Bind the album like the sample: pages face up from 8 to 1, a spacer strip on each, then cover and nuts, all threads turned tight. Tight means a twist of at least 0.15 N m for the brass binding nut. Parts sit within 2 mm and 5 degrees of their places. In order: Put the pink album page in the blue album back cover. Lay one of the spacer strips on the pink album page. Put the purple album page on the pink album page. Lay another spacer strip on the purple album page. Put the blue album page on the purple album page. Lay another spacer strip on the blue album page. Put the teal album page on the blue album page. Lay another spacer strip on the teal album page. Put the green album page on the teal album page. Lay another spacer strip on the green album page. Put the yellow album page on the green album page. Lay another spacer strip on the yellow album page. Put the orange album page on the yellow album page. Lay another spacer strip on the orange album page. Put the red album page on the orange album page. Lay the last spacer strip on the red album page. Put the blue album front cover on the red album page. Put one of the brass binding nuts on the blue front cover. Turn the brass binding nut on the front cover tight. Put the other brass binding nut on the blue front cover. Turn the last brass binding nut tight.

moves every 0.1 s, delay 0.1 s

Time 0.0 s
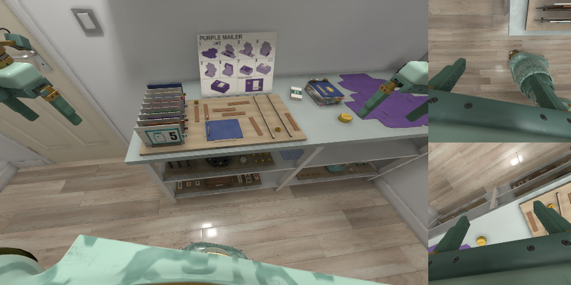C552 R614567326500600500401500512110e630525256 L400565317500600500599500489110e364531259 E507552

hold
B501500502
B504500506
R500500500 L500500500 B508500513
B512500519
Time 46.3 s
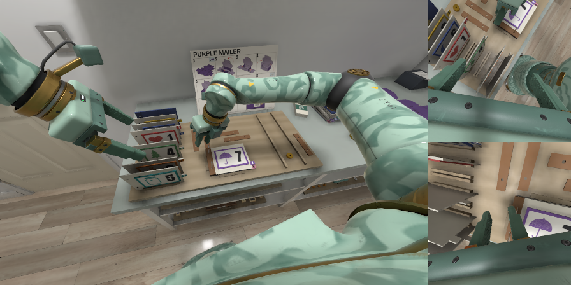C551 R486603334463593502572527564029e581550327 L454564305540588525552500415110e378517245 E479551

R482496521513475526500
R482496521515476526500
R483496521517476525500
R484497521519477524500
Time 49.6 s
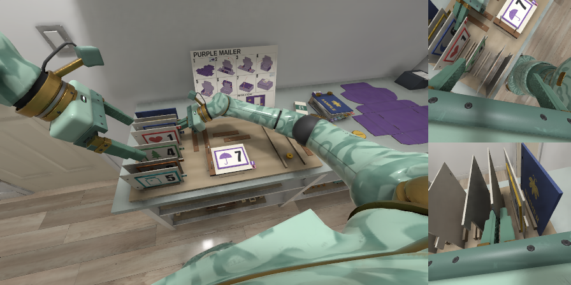C551 R458602351411543483480497598005e571573323 L454564305540588525552500415110e378517245 E479551

R535462506
R542465507500499501500
R548473508
R553482509
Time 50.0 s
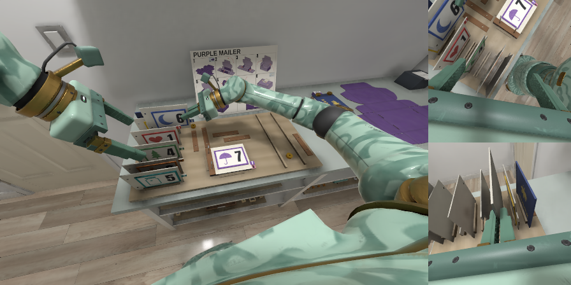C551 R473588354411542484481496598005e585566322 L454564305540588525552500415110e378517245 E479551

R556491509
R554498506495500499500
R548502500489500497500
R539505492480501495500
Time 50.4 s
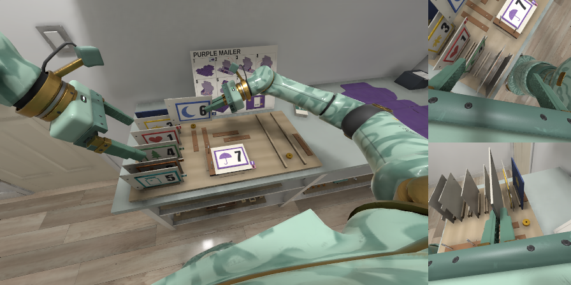C551 R495585358411542483481501598005e598562316 L454564305540588525552500415110e378517245 E479551

R529508483472501493500
R523510478466501492500
R521510476463502491500
R520510475462502491500
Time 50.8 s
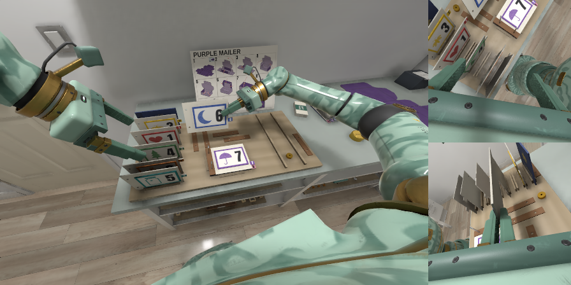C551 R507588351415542467486542590005e602560314 L454564305540588525552500415110e378517245 E479551

R520509475462502491500
R520508475462502491500
R520508475463502491500e507500495
R520508476463502492500e507500494
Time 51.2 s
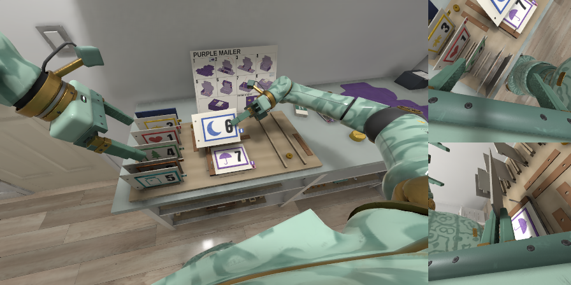C551 R516591341419531451498583556005e605561311 L454564305540588525552500415110e378517245 E479551

R519508478464502492500
R517508480468502493500
R513511484476501494500
R508511490485501496500
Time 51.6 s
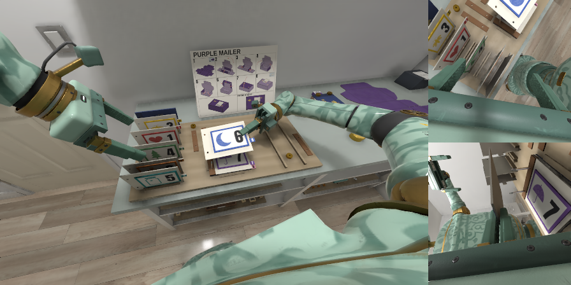C551 R523595333420515442510599511005e608562309 L454564305540588525552500415110e378517245 E479551

R503509496492500498500
R501505498
R500502499
hold
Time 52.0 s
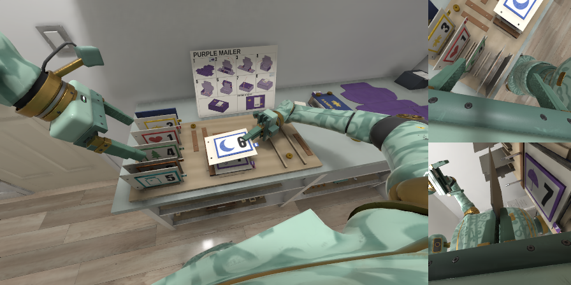C551 R525598331420511441513599500005e607563308 L454564305540588525552500415110e378517245 E479551

hold
R500502500
R500505500501499500500
R500508500
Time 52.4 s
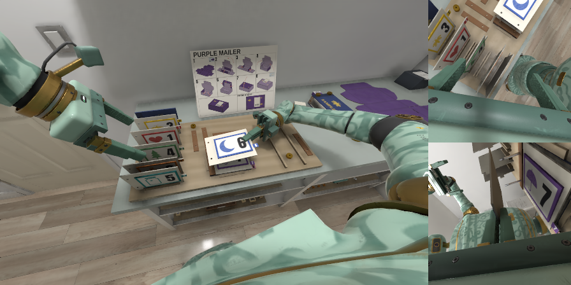C551 R525599331421512440513599501005e607564309 L454564305540588525552500415110e378517245 E479551

R500508500
R500509499
R500511499500500499500
R499515499501500497500
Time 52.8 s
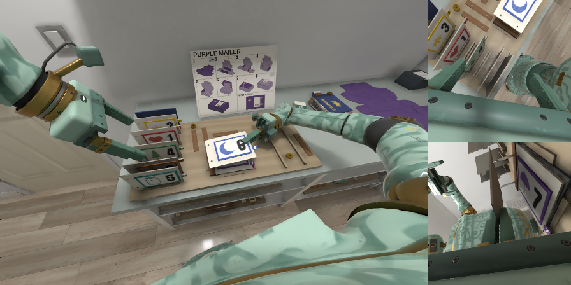C551 R525603331421512440514599501005e605566309 L454564305540588525552500415110e378517245 E479551

R499518499501500494500
R499516499501500494500
R499512500501500496500
R499507500
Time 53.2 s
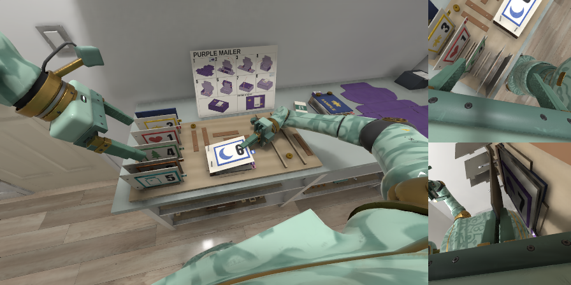C551 R524610331422518440521598503005e604567310 L454564305540588525552500415110e378517245 E479551

R500502499500500499500
hold
hold
R500499500500500500512
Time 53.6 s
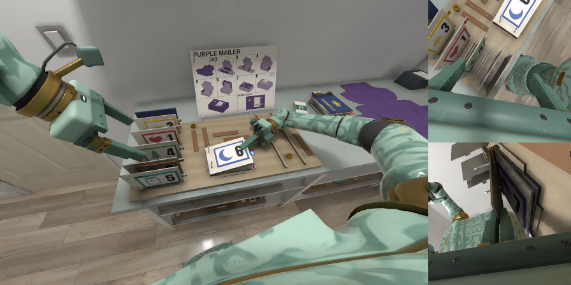C551 R524611331422519440522598503005e604567310 L454564305540588525552500415110e378517245 E479551

hold
hold
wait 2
R503501500500500498500
R506503501501500496500
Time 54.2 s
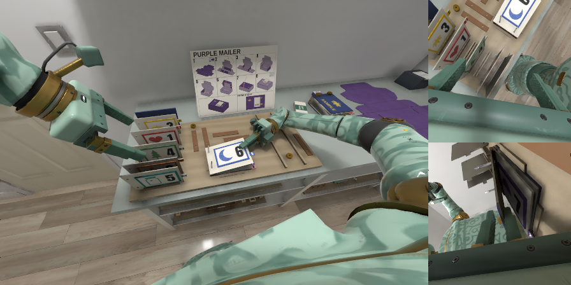C551 R524611331422519440522598503017e604567310 L454564305540588525552500415110e378517245 E479551

R512505502502500493500
R517505503502500491500
R522502504501500493500
R526498505501500495500
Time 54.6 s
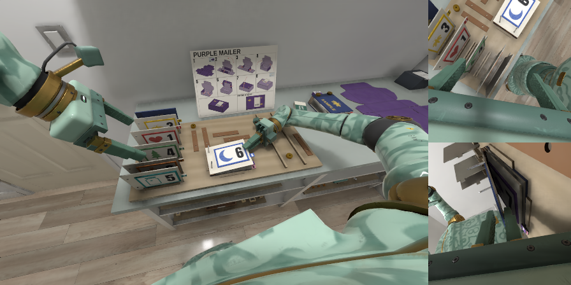C551 R530613332425528441532595505017e606564309 L454564305540588525552500415110e378517245 E479551

R526492505501501496500
R523487506501503495500
R513486509501509490500
R505490511502516485500
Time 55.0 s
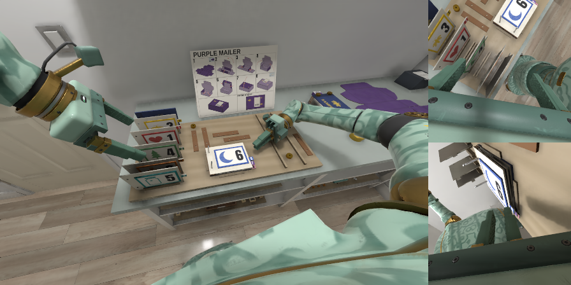C551 R539609335425535444539592505017e612558306 L454564305540588525552500415110e378517245 E479551

R498496513503522480500
R495501514503526477500
R493502516503529476500
R493502516503530477500
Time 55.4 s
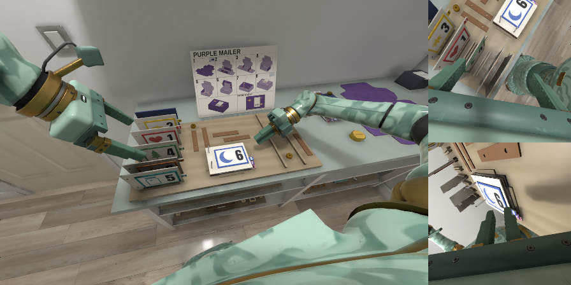C551 R538609340426560470564576492017e619550299 L454564305540588525552500415110e378517245 E479551

R494502515501531479500
R494502514500532480500
R494502513498533481500
R494502513496533482500
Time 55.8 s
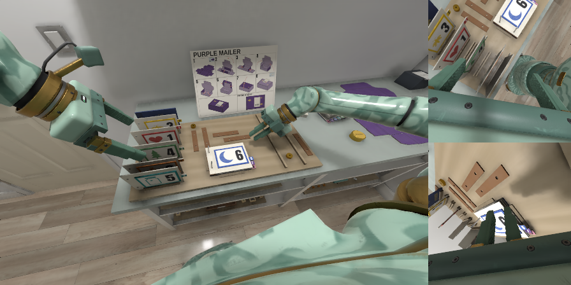C551 R536610347442582502575554462017e620548299 L454564305540588525552500415110e378517245 E479551

R495502513494534483500
R495503512492534483500e478503526
R495504510489533484500
R496504509487532484500
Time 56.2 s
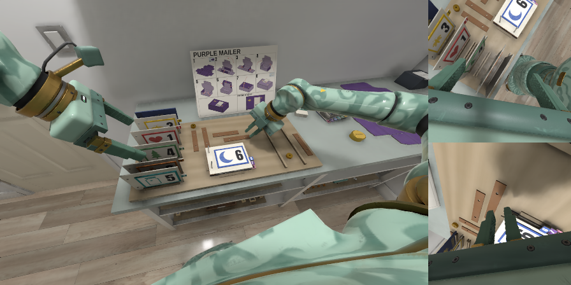C551 R534611352469594516559532426017e612549309 L454564305540588525552500415110e378517245 E479551

R496506507485530484500
R496507505485527485500
R496506503488520489500
R498504501492513492500
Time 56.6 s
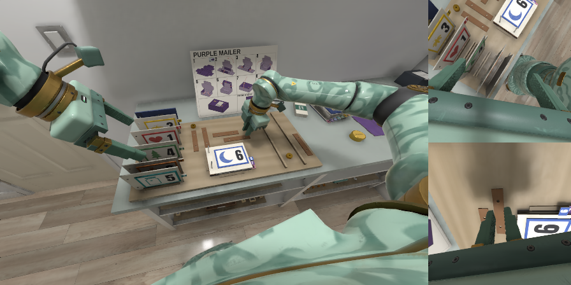C551 R532613355495600505527506404017e598551319 L454564305540588525552500415110e378517245 E479551

R500502500496506496500
hold
R500500499
R500500499500500500500
